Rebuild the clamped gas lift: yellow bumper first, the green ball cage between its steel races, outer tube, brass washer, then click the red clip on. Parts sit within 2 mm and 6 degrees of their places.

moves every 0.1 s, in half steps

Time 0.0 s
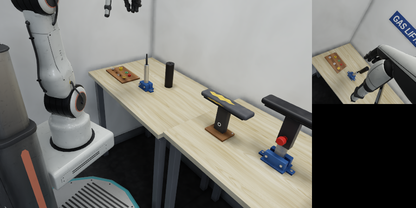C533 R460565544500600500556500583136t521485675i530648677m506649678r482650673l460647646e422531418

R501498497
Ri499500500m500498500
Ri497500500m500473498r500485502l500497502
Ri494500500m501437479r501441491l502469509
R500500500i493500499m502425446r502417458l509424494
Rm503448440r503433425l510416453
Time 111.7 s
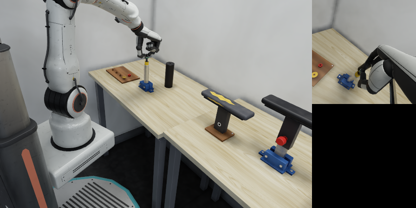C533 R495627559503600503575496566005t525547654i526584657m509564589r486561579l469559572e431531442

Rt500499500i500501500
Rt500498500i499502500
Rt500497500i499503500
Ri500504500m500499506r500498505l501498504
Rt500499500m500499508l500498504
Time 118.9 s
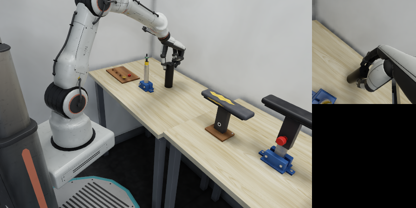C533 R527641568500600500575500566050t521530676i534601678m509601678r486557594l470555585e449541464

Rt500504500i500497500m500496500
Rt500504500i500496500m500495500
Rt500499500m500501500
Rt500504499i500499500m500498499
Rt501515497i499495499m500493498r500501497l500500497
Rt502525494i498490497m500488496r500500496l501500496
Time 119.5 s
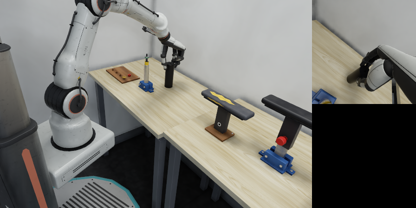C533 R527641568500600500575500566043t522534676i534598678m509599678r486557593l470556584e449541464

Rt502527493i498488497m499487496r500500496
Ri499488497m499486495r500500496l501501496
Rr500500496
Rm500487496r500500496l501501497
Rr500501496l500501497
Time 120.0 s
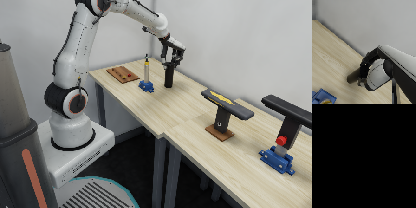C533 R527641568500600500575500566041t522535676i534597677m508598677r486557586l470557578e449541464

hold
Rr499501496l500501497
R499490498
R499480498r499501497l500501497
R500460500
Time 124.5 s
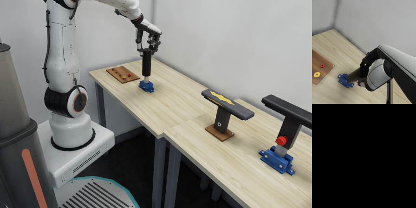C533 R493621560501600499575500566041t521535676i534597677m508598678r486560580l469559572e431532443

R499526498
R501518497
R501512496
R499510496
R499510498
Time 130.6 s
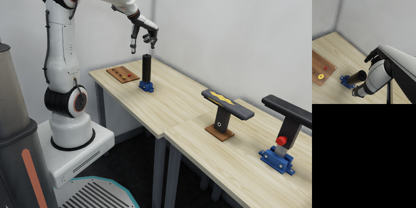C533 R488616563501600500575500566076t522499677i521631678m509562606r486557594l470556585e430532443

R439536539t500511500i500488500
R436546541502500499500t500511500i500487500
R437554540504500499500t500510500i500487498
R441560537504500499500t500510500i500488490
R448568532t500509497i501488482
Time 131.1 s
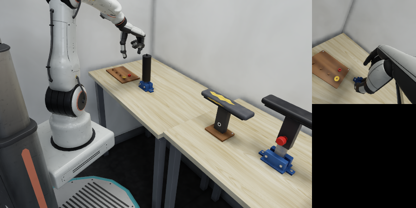C533 R472629574503600501576497565048t522516677i522610674m509562606r486557594l470556585e429533452

R453576530502500499500t500509492i502489483
R460580524t500510484i502490490
R468584519504500501500t501507485i502490497
R477586512t500504489
R484580508t501507493
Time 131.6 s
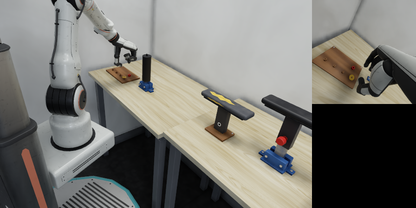C533 R461651581503600502576496565026t523530659i525593657m509562606r486557594l470556585e428538465

R491568503502500499500t502510496
R497552499t500500501i500499499
R499534498t499499502i500495498m500500498r500500498l501500498
R499518498t500502499i499500500m499500500r500499500l501500500
Rt501506497i500499500
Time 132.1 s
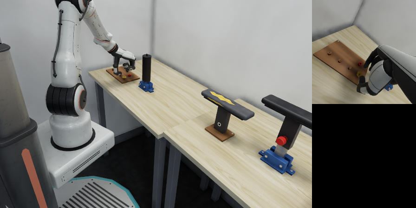C533 R460664582503600503576496565018t523536657i525590656m509562604r486557593l470556584e428541472

Rt501505498i499502501m500500501r500500501l500500501
Ri500501500
hold
Ri500501500
hold
R503496497
hold
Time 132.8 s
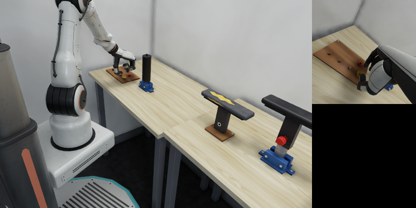C533 R460664582503600503576496565014t524541655i525592657m509562605r486557594l470556585e428541472

hold
R501500497
R499512498
R499522496
R498526494
R499520496
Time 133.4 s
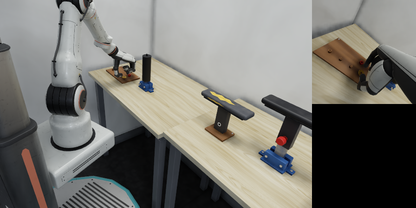C533 R460668582503600503576496565015t524541655i525592657m509562605r486557594l470556585e429542474

R499514498
R500508500
hold
hold
hold
Rt500505500i500495500
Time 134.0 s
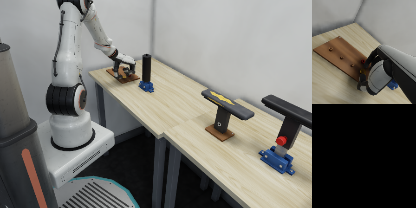C533 R460671582503600503576496565015t524541655i525592657m509562605r486557594l470556585e429543475

hold
Ri500495500
Rt501498500i501495500
R501498497i501495500
Rt500497500i501494500
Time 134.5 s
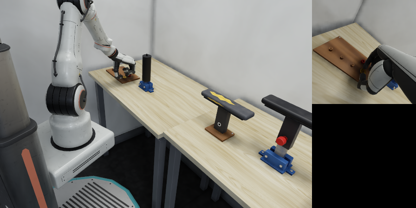C533 R460671582503600503576496565008t525543655i526585657m509561605r486557594l470556585e429543475

Ri500495500
Rt500502500i500499499
Rt500505499i500497498m500500499r500500498l500500499
Rt501508498i501495497m500500495r500500496l500500496
Rt500508497i501493496r500500496l501501496
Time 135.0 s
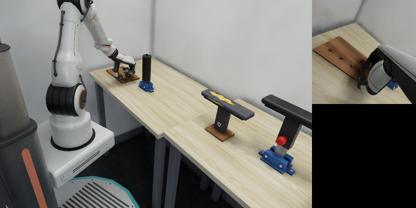C533 R460671582503600503576496565008t525543655i525583657m509562603r486557592l470556583e429543475

Rm500500495r500500496l501501496
Rt500504498i501495497m500500495r500500496l501501496
Ri501496498r500500496
Rm500501497r500501497l500501497
hold
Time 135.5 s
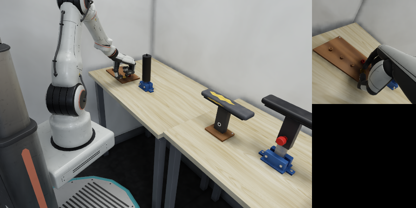C533 R460671582503600503576496565008t525544655i526583657m509562595r486557585l470558577e429543475

hold
R501490497t500504499m500500501r499501500l500499501
R501480497m500500502r499501501l500499502
R501466497
R501450497r500500501
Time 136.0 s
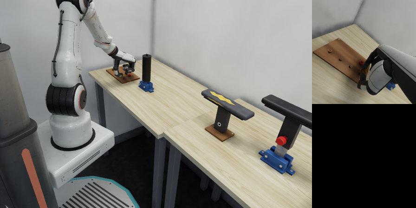C533 R460666582503600503576495565008t525544655i526583657m509562597r486558586l469557578e429542473

R504432494m500500501l501500501
R509420491
R518412485
R526406483
R534408476
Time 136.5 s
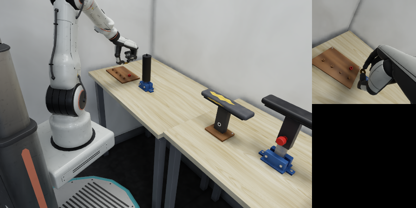C533 R464644579503600504576495565008t525544655i526583657m509562597r486558587l470557579e429536461

R543410471
R552420466
R557426462
R562432458
R567438454
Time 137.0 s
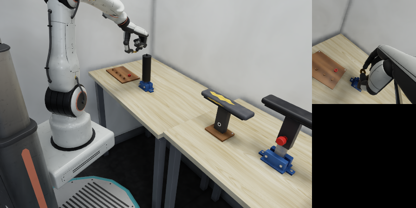C533 R479624569503600504575495565008t525544655i526583657m509562597r486558587l470557579e429532447

R572448451
R572458451
R558474459
R543488471
R524500484
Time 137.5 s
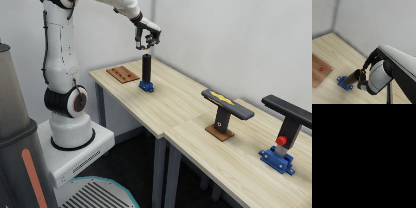C533 R494616559503600503576496565008t525544655i526583657m509562597r486558587l470557579e429531440

R512502492
R503502497
hold
hold
R499498498
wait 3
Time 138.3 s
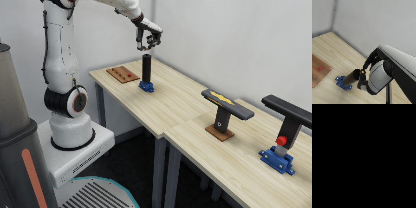C533 R495617559503600503576495565008t525544655i526583657m509562597r486558587l470557579e429531440

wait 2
R498508501
R498516501
R500520500
R500520500
R500516500
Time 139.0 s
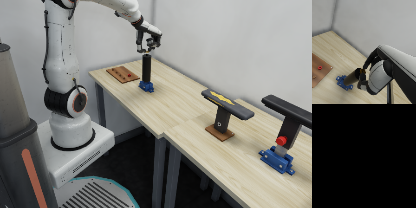C533 R495621559503600503576496565008t525544655i526583657m509562597r486558587l470557579e430531441

R500510500
hold
hold
hold
R501500497
hold
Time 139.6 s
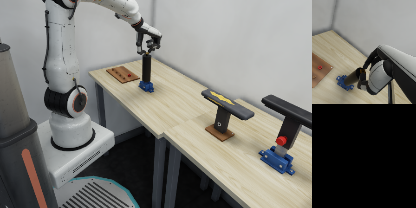C533 R495623560503600503576495565008t525544655i526583657m509562597r486558587l470557579e430531442

R501502497
hold
R499502498
R499502498
R499504498
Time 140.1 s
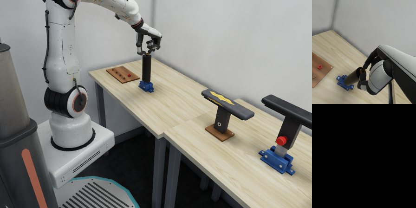C533 R495623560503600503576495565008t525544655i526583657m509562597r486558587l470557579e430531442

R499506496
R501508497
R501506497
R499506498
R499506498
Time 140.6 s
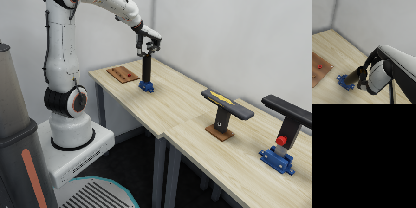C533 R495626559503600503576496565008t525544655i526583657m509562597r486558587l470557579e431531442

R499504498
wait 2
Rt500502499i500498499
Rt500500501i500499500
Rt500499500i500501500
R501502497t500498500i500502500
Rt500497500i500503500
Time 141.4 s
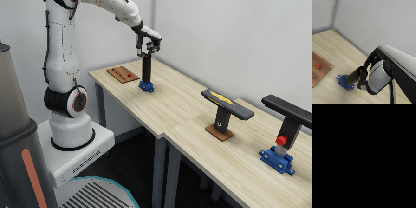C533 R495626559503600503576495565008t525543654i526584657m509562598r486558587l470557579e431531443

Rt500496500i500504500
Rt500495500i499508500m500500503r500500503l500499502
Ri498508500m500499505
Rt499497501i498506500m500499506r500500503l500500502
Rr500500503l501500502
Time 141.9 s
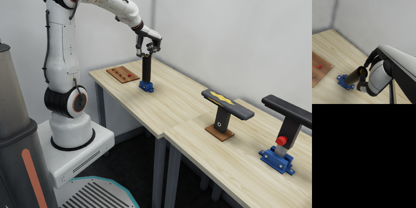C533 R495626559503600503576496565017t524539654i524593656m509561603r486558590l469556581e431531443

Ri500499500m500500502r500500503l501500502
Ri500497500m500501501r500500503l500500502
Rr500499502l500500502
Rt500499501
Rt500501501
R499494498t501504499i501496498m500500499r500500498l501500499
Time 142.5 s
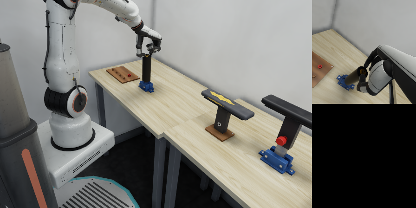C533 R495626559503600503576496565017t524539654i524592657m509562605r486557594l469556584e431531443

R499482498m500500496r500501496l501500497
R500472500t500504499i500496499m500500495r500500496l500500496
R496468501t500503500i500497500m500500495r500500496l500500496
R495476504t500501501i500501501m499500505r500500504l500499503
R497488503i500500501m499500506r500500504
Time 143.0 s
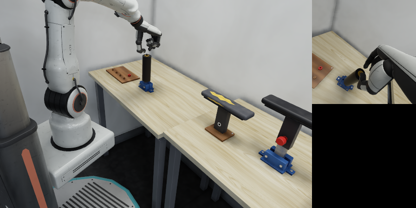C533 R494620560503600503576495565009t525544654i525587655m509562601r486557590l470556581e430531441

Ri500501501r500500504
Rt500501500i500501500
hold
R499494498
R498488501i500499500
R495486504
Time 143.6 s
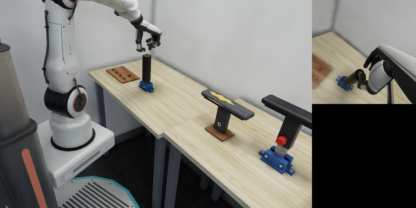C533 R494619561503600503576495565010t525545654i525589656m508562605r486557594l470555584e430531441

R489488510
R477498527
R464512544
R449534557
R446548565
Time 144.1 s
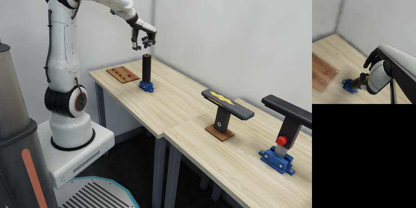C533 R487621570503600503576496565009t525545654i525589656m508562605r486557594l470555584e431532448

R444564565
R447572562
R451580554
R455582549
R463588542
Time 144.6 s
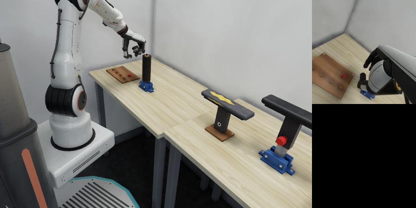C533 R473641586503600502576496565009t525545654i525589656m508562605r486557594l470555584e431538466

R470592535
R479586524
R487572513
R495552504
R498538501
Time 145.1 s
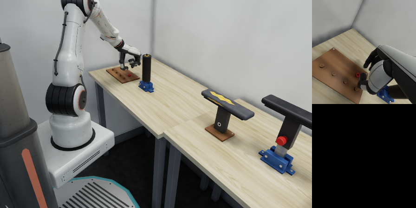C533 R467663593503600502576496565009t525545654i525589656m508562605r486557594l470555584e431545479

R499518498
hold
hold
hold
hold
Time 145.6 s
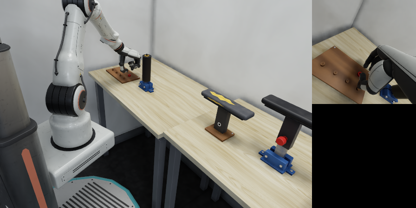C533 R467665593503600503576496565009t525545654i525589656m508562605r486557594l470555584e431546480

R501510497
R501522496
R501526496
R499518496
R499514496
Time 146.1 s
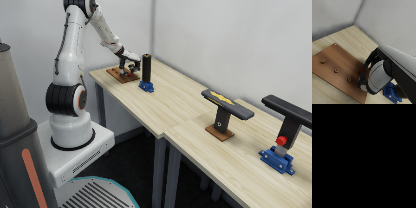C533 R467671593503600503576496565009t525545654i525589656m508562605r486557594l470555584e432548482

R499508498
hold
R501498497
R501498497
hold
Rt500502500i500498500
Rt500505500i500496500
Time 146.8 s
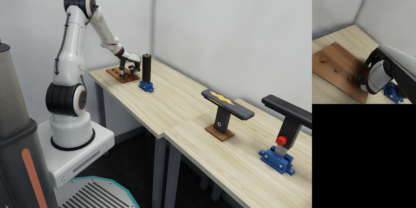C533 R467672593503600503576496565008t525546654i525588656m508562605r486557594l470555584e432548483

Ri500495500
Ri500495500
Rt499502500i500495500
Rt500502500i501495500
Rt500503500i501495500
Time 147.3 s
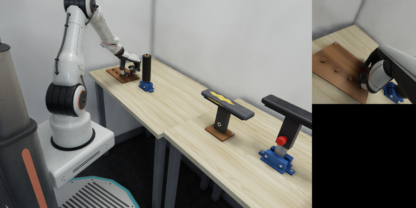C533 R467672593503600503576495565001t524550655i526582657m508562605r486557594l470555584e432548483

Rt500500499i500498498
Rt500503498i500496497m500500497r500501497l501501498
Rt501506497i501493496m500500495r500500496l501501496
Rt501507497r500500496
Rt501508497m500500495r499500496l501501496
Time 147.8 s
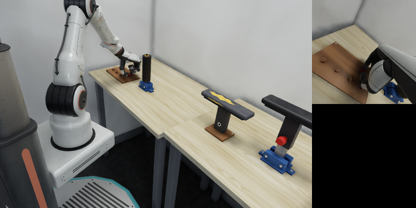C533 R467672593503600503576496565001t524549655i526582657m509562600r486557589l470556580e432548483

Ri501493497m500500496r499500496l501501497
Rm500500496r500501496l501501497
Rm500500496r500501496l500501497
R499496498t501509496i502491495m500500496r500501496l500501497
R499490498t501510496i502490495m500500496r500501496l500501497
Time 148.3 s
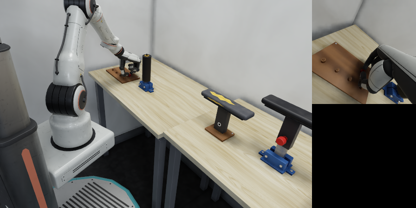C533 R467671593503600503576496565001t525550655i526582657m509562593r486558583l470558575e432548483

R501480497m500501496l500501497
R501464497r499502498
R501450496m500502498r499502498l500501499
R504432492
R509418489
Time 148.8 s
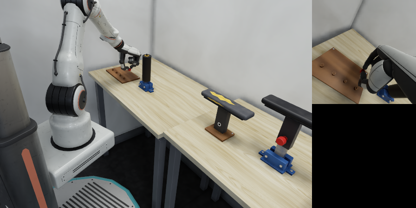C533 R467659592503600503576495565002t525550655i526582657m509564589r486560580l469560572e431544477

R515406482
R521404474
R530404465
R537410458
R539418451
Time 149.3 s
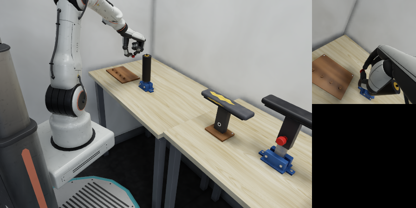C533 R475634584503600504576495565002t525550655i526582657m509564589r486560580l469560572e431537463

R545424445
R551430439
R554436435
R557446430
R557454430
